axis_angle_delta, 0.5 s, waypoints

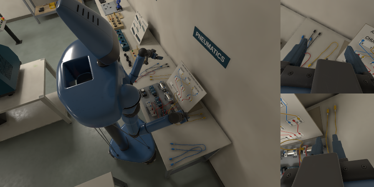R 487 -237 1005, 66 19 -73, -1 -97 -26, 26. L 504 371 1137, 72 26 -64, 34 -94 0, 94. Base. Camera 58 -660 2134, 12 56 -82, 94 -34 -10

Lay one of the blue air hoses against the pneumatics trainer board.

right position: 2.0 -6.8 -3.1; rotation: 0.33 0.49 -0.81 31.7
left position: 0.0 0.0 0.0
